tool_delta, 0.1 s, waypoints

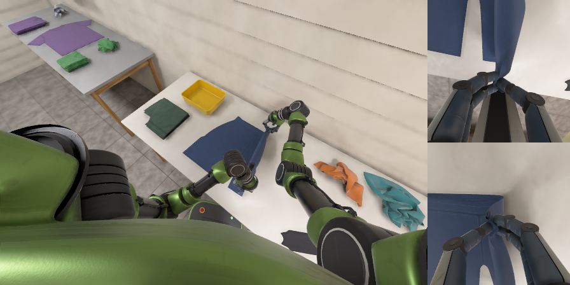R 357 763 511, 0 100 0, 85 -1 -52, 0, tips 0 -16 143, 12 0 145, -12 0 145. L 133 703 143, 0 100 0, 85 1 -52, 0, tips 0 5 144, 12 -8 146, -12 -7 146. Base. Camera 1665, 0 88 48, 100 0 0

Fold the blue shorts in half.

R500499500500500501500t500521490i500483491m500483490 L500499500500499500500t500476485i500520490m500519490 B543611447
